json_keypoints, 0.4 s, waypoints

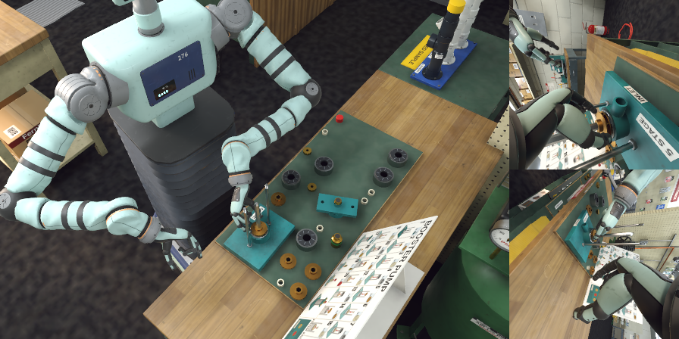R 448 -261 137, 57 -16 -80, 26 97 0, 38, tips 13 4 105, 13 73 105, 5 37 62. L 452 -47 82, 64 21 -74, -31 95 0, 28, tips 12 -12 105, 13 -67 105, 5 -38 53. Base. Camera 949 -385 1144, -48 35 -80, 64 76 -5
{"right": {"points": [378.8, -241.7, 233.6, 440.1, -288.7, 137.3, 455.3, -232.6, 137.1], "thumb": [12.8, 4.2, 104.5], "index": [13.0, 73.3, 105.3], "middle": [5.1, 36.5, 62.2]}, "left": {"points": [375.7, -72.2, 170.8, 445.1, -24.3, 82.2, 459.9, -69.6, 82.2], "thumb": [12.2, -11.9, 104.6], "index": [12.8, -66.7, 105.5], "middle": [5.2, -37.6, 53.1]}, "base": [0.0, 0.0, 0.000]}

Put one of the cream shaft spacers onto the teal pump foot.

{"right": {"points": [438.9, -172.0, 197.8, 506.0, -211.8, 104.4, 516.6, -172.8, 104.2], "thumb": [12.8, 13.9, 104.1], "index": [13.0, 62.2, 104.8], "middle": [4.8, 36.1, 62.5]}, "left": {"points": [334.2, -1.6, 192.0, 408.3, 40.5, 103.3, 418.7, -12.2, 103.3], "thumb": [12.2, -7.9, 104.6], "index": [12.8, -70.8, 105.5], "middle": [5.2, -37.5, 58.5]}, "base": [-0.1, -0.1, 0.000]}
